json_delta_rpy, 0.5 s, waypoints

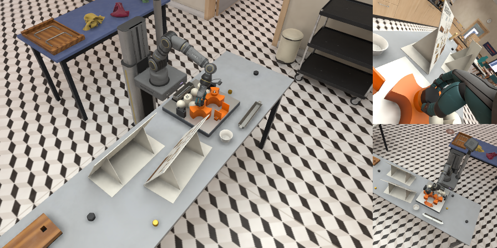R 507 -101 134, 0 1 -100, 3 -100 -1, 32, tips 14 18 105, 20 63 105, 6 62 105. Base. Camera 1196 -1126 1334, -41 52 -75, 78 62 1

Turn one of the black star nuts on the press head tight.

{"arm": {"position": {"x": 0.1, "y": 0.5, "z": 0.6}, "rotation": {"roll": -0.8, "pitch": 0.2, "yaw": -34.2}, "grip": 0.21, "thumb": {"thumb_x": 1.3, "thumb_y": 12.7, "thumb_z": -2.5}, "index": {"index_x": -0.9, "index_y": -7.3, "index_z": -0.9}, "middle": {"middle_x": -0.4, "middle_y": -6.9, "middle_z": -1.9}}, "base": {"forward": 0.1, "left": -0.2, "turn_left": 0.0}}
